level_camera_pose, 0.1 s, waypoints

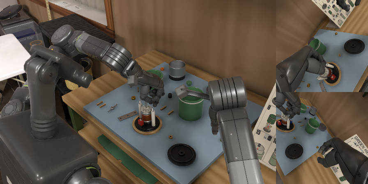R 188 561 586, -1 100 0, 33 0 94, 14, tips 15 32 124, 24 61 126, 6 61 125, -10 40 66, -21 39 59. L 15 607 763, 0 100 0, -96 0 -29, 0, tips 31 -55 85, 17 -52 126, 6 -45 84, -10 -40 79, -24 -41 76. Base. Camera 745, -4 59 81, 100 6 0
R547640396499600500533500594014t500500500i500500500m500500500r500500500l500500500 L504652441500600500404500471000t500500500i500500500m500500500r500500500l500500500 B500500500

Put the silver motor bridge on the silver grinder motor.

R547640397500600500534500594015 Lt491509496i500502499m500502491r500501488l503503485
